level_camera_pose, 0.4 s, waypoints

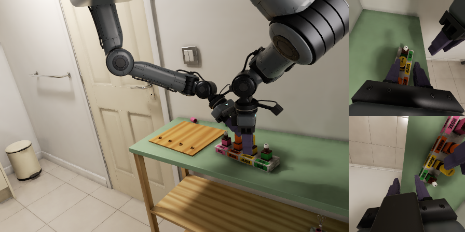R 179 414 721, 0 100 0, 33 0 94, 42. L 193 414 843, 52 66 -54, -72 0 -70, 36. Base. Camera 538, -5 36 93, 99 14 0
R545604430500600500533500594042 L548603461552566446428500430036 B500500500

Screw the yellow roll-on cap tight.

R552603450500600500498500600042 L512603467557579477462500407036
